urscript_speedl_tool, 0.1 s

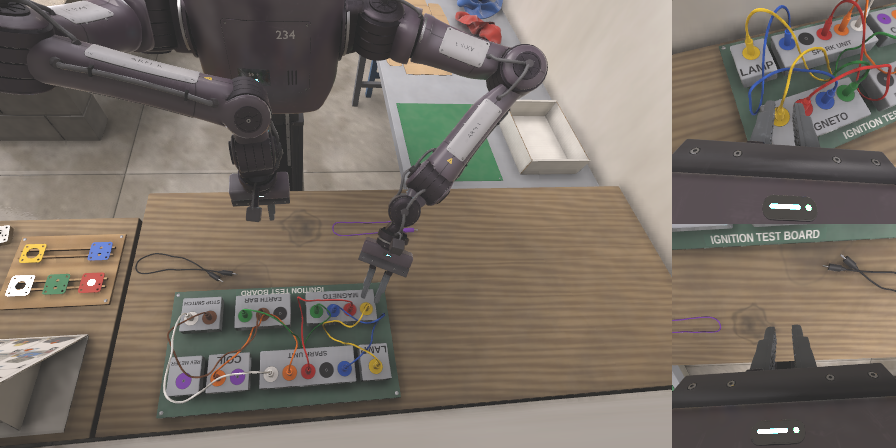R -99 659 393, 0 100 0, -99 0 -12, 18. L 147 758 251, -26 66 -70, -94 0 35, 20. Base. Camera 1722, 8 87 49, 100 -9 0

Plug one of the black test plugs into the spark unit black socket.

speedl(in_tool([0.056, 0.202, 0.082, 0.01, -0.01, 1.38]), a=5) # right
rq_move(213) # right
speedl(in_tool([0.098, 0.042, -0.007, 0.03, -0.11, 0.04]), a=5) # left
rq_move(208) # left
set_base([0.000, 0.000, 0.00])
